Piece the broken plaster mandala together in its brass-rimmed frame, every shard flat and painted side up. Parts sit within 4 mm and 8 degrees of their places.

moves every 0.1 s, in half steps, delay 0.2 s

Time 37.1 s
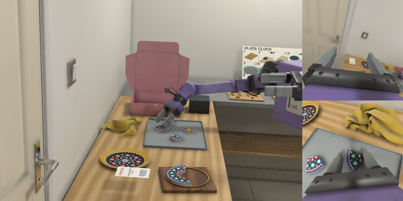C517 R516680757438570465451500587060e633629777 L584578563401507511511488599094e719589537

hold
hold
hold
R500500500500500502460
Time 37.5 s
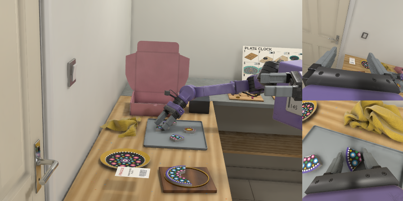C517 R516683757438570465451500587060e633630776 L584578563401507511511488599094e719589537

R500500500500500502460
R500500500500500500460
hold
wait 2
R500498500500500500490
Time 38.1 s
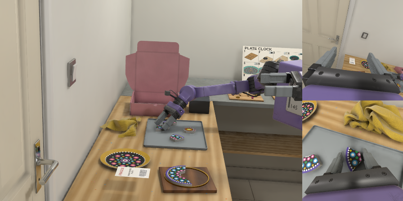C517 R516683757437569465451500587060e633630776 L584578563401507511511488599094e719589537

R500498500500500500490
R500494500500500500490
R500488500
R500478500
R501468498
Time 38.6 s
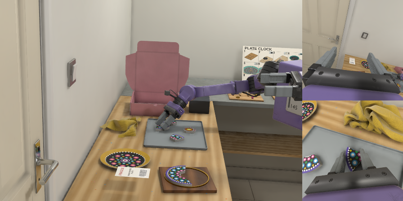C517 R516682757437570465451500587045e633630776 L584578563401507511511488599094e719589537

R501468498
hold
hold
hold
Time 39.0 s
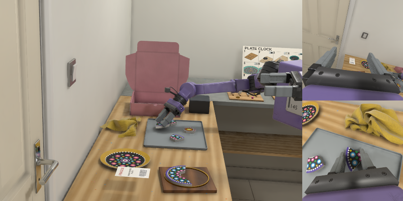C517 R516678757437570465451500587045e633628777 L584578563401507511511488599094e719589537

hold
R500484484500496500500
R503470462500490500500
R507458428500484500500
